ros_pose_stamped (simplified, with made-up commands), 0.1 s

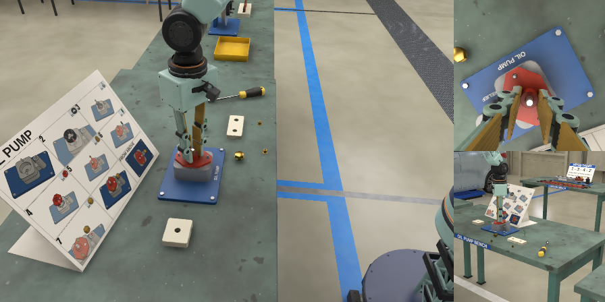R 874 -17 89, 0 0 -100, 61 80 0, 27. Camera 714 712 691, 7 -77 -63, -99 -10 2
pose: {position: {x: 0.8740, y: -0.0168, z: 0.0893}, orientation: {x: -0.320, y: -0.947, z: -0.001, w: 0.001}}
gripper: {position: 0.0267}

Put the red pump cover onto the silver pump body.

pose: {position: {x: 0.8739, y: -0.0168, z: 0.0884}, orientation: {x: -0.320, y: -0.947, z: -0.001, w: 0.001}}
gripper: {position: 0.0417}
